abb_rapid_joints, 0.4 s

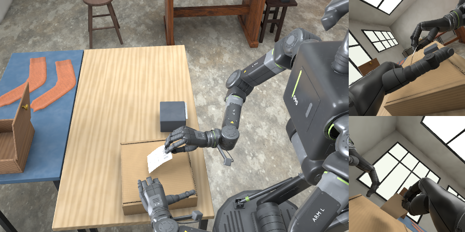R joints 29 24 -73 107 -65 -65 89, 483 -14 167, 88 8 -47, 46 11 88, 0, tips 16 41 124, 21 52 125, 4 51 125, -13 49 121, -28 49 109. L joints 46 35 -53 65 -53 55 99, 532 115 102, 7 -55 -83, -26 79 -55, 44, tips 123 -19 41, 21 -77 125, 4 -78 125, -13 -78 121, -29 -103 103. Torso joints 361. Base. Camera 509 689 1088, -4 -69 -73, -100 7 0
T_ROB_R: MoveAbsJ [28.6,24.5,-72.8,106.9,-64.8,-65.0,88.5], vmax, fine, tool0;
T_ROB_R: g_MoveTo 0.0;
T_ROB_R: Set_thumb [15.5,41.1,123.7];
T_ROB_R: Set_index [21.1,52.3,125.1];
T_ROB_R: Set_middle [4.2,51.5,124.7];
T_ROB_R: Set_ring [-12.6,49.0,120.9];
T_ROB_R: Set_little [-28.0,49.1,109.5];
T_ROB_L: MoveAbsJ [46.5,35.2,-53.3,65.2,-52.7,55.4,99.2], vmax, fine, tool0;
T_ROB_L: g_MoveTo 43.7;
T_ROB_L: Set_thumb [123.3,-19.1,41.0];
T_ROB_L: Set_index [20.8,-77.5,125.1];
T_ROB_L: Set_middle [3.8,-78.2,125.0];
T_ROB_L: Set_ring [-12.8,-78.1,121.1];
T_ROB_L: Set_little [-29.1,-103.1,102.7];
Set_torso [360.9];
Set_base [0.0,0.0,0.0];

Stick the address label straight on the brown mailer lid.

T_ROB_R: MoveAbsJ [29.0,24.0,-72.5,105.1,-64.9,-64.2,89.5], vmax, fine, tool0;
T_ROB_R: Set_thumb [16.4,52.2,119.7];
T_ROB_R: Set_index [20.0,44.9,122.3];
T_ROB_R: Set_middle [4.5,46.9,122.1];
T_ROB_R: Set_ring [-12.0,48.3,120.2];
T_ROB_R: Set_little [-28.0,49.7,109.5];
T_ROB_L: g_MoveTo 43.9;
T_ROB_L: Set_thumb [123.6,-19.1,41.1];
T_ROB_L: Set_index [20.5,-77.5,125.8];
T_ROB_L: Set_middle [3.8,-78.2,124.9];
T_ROB_L: Set_ring [-12.8,-78.0,121.1];
T_ROB_L: Set_little [-28.4,-104.8,102.2];
Set_base [0.1,0.1,0.0];
